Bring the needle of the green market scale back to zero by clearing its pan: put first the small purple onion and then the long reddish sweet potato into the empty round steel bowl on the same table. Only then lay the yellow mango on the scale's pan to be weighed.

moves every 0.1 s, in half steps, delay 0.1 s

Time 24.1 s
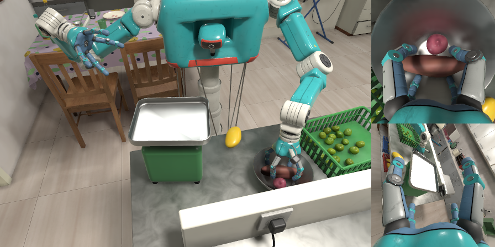C544 R433580417584532456455494411126t500427623i572500623m500572623r428500623e382617489 L573668366496596472422479441080t500547622i546500623m500453623r445500623e611617444

Lr498500500
Lr499500500
L500496503
Lr500500501
R507498502t500507500i494500500m500494500r506500500 L500490500
R525500502t500512500i488500500m500488500r512500500 L500474500r501500500
R551504501t500511500 L500454500t500499501r503500500
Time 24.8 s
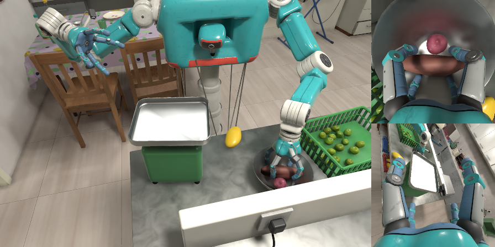C544 R435580417584532456455494411119t500434624i567500624m500567624r433500624e383617488 L573666366496596472422480441079t500547622i546500623m500454623r445500624e612616443

R574508499t500504501i497500501m500497501r503500501 L502432499497500500500r506500499
R589512499498498504500t500513502i479500502m500479502r521500502 L503416500493500501500r507500499e516480494
R601512500496492514500t500499499i498500499m500497499r502500499 L505406503486500502500r506500500
R606512500496490520500t500499498m500500498 L515404511479500503500
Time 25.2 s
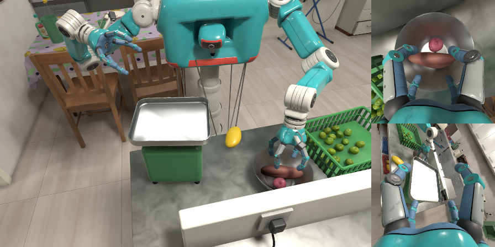C544 R454583417583536458458491410093t500445625i552500625m500552625r448500625e383615483 L573649366495594466422475443078t500546623i546500623m500454623r452500623e616612442

R608512499494488521500t500498499i501500499m500501499r499500499 L535412522476498503500
R606512500494488521500t500500499i504500499m500504499r496500499e518460420 L552432532476498503500
R608512499494488521500t500501500e532462409 L564452540477500504500
R606512497494488521500e545462402 L567472540480500504500
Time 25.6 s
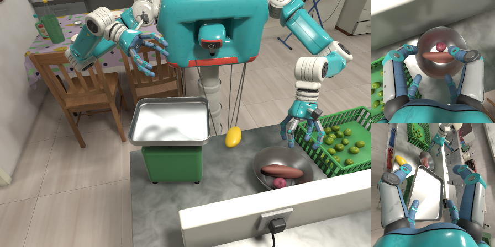C544 R478587416580547463468482407102t500441623i557500624m500557624r443500624e387606466 L583633372494586449423463448078t500546623i546500623m500454623r454500623e632611450

R608512499494488524500e558464396 L561482537483500502500
R606514500496490522500e574470399 L550488530486500502500
R605518499494490521500m500501500 L539492524489500502500
R602526499494488521500 L527494516493500501500
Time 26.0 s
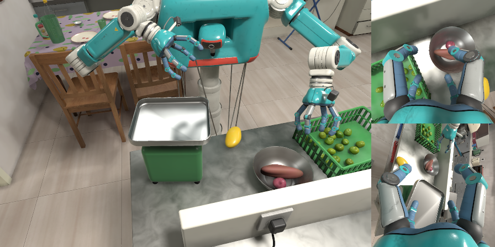C544 R502591415574559467480473406103t500441623i559500623m500558623r441500623e403599443 L595631379492579440423456453078t500546623i546500623m500454623r454500623e644613462

R598536500496488522500 L512496508
R592548499496488522500
R584560499494488521500
R572572501493488522500
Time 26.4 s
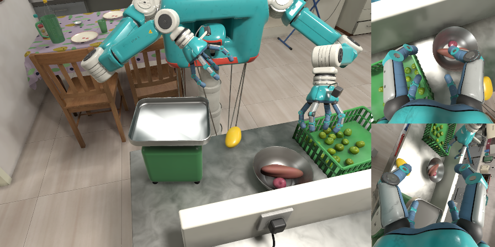C544 R522602415566570472494468406104t500441623i559500623m500559623r441500623e423598431 L596631379492579439423456453078t500546623i546500623m500454623r454500623e645612463

R558584503493488522500
R541594501494490521500
R525600502493490517500
R515600502492488515500
